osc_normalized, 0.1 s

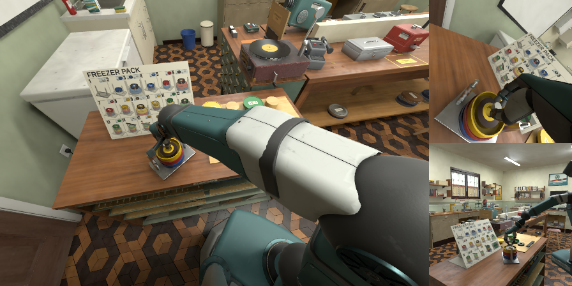R 184 528 945, 0 0 -100, 26 97 0, 15, tips 16 32 124, 22 62 125, 4 61 125. Base. Head 30 56. Camera 2 208 1421, 49 28 -83, 49 -87 0

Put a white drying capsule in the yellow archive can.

[-0.004, 0.003, -0.039, 0.000, 0.000, 0.000, 0.99, 0.000, 0.000, 0.000, 0.000, 0.000, 0.000, 0.000, 0.000, 0.000, 0.000, 0.000, 0.000, 0.000, 0.000]
